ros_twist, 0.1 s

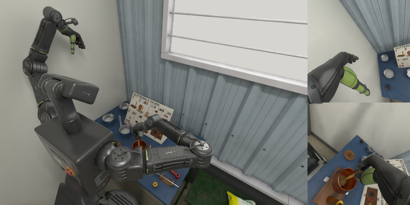R 334 -69 221, 1 2 -100, 1 100 2, 0, tips 15 40 124, 24 56 126, 6 51 125, -10 42 59, -21 41 53. L 393 433 685, 0 0 -100, -92 -39 0, 96, tips 15 12 123, 21 -106 124, 4 -106 125, -13 -107 122, -28 -104 102. Base. Camera -165 -481 961, 70 42 -58, 53 -85 2

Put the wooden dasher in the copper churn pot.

right_twist: {linear: {x: 0.000, y: 0.000, z: 0.000}, angular: {x: 0.00, y: 0.00, z: 0.00}}
right_gripper: {position: 0.000}
right_thumb: {thumb_x: 0.000, thumb_y: 0.011, thumb_z: -0.001}
right_index: {index_x: -0.003, index_y: -0.011, index_z: -0.004}
right_middle: {middle_x: 0.000, middle_y: 0.000, middle_z: 0.000}
right_ring: {ring_x: 0.000, ring_y: 0.000, ring_z: 0.000}
right_little: {little_x: 0.000, little_y: 0.000, little_z: 0.000}
left_twist: {linear: {x: 0.000, y: 0.000, z: 0.000}, angular: {x: 0.00, y: 0.00, z: 0.00}}
left_gripper: {position: 0.096}
left_thumb: {thumb_x: 0.000, thumb_y: 0.000, thumb_z: 0.000}
left_index: {index_x: 0.000, index_y: 0.000, index_z: 0.000}
left_middle: {middle_x: 0.000, middle_y: 0.000, middle_z: 0.000}
left_ring: {ring_x: 0.000, ring_y: 0.000, ring_z: 0.000}
left_little: {little_x: 0.000, little_y: 0.000, little_z: 0.000}
cmd_vel: {linear: {x: 0.000, y: 0.000}, angular: {z: 0.00}}
